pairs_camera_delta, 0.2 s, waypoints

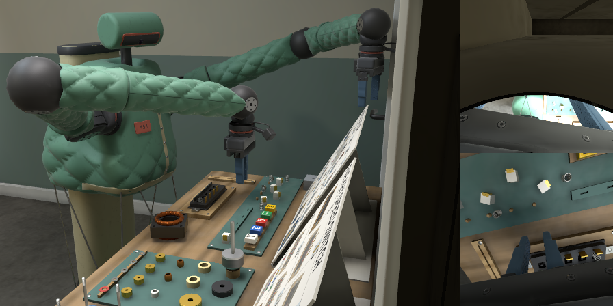R 33 67 1285, 1 96 28, -33 27 -91, 22. L 399 -155 1353, 1 96 29, -53 25 -81, 110. Camera 491, -1 -96 -29

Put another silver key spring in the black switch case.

R: position x=+39 y=-7 z=+26 rotation rx=+0.0 ry=+0.1 rz=-0.3 | L: position x=+0 y=+0 z=+0
